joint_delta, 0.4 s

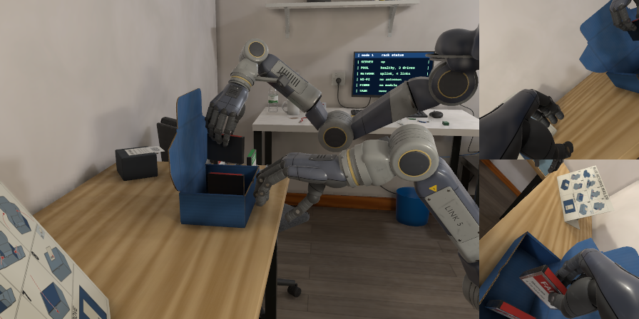R joints 12 66 -12 64 49 -103 -69, 622 -151 978, 26 -5 -96, 15 99 -1, 9, tips 16 34 124, 21 59 126, 4 58 125, -13 57 122, -28 55 109. L joints 40 6 -24 136 26 -75 -15, 454 211 952, 53 -9 -85, -83 14 -53, 38, tips 15 -20 125, 21 -73 125, 4 -73 125, -12 -74 122, -27 -76 109. Torso joints 501. Base. Camera 391 929 1238, 17 -95 -27, -98 -17 -1

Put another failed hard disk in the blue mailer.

R489502495436527516408491t499522492i499486495m500495497r500497499l500500500 L501499500501501500499501t500500500i500500500m500500500r500499500l500500500
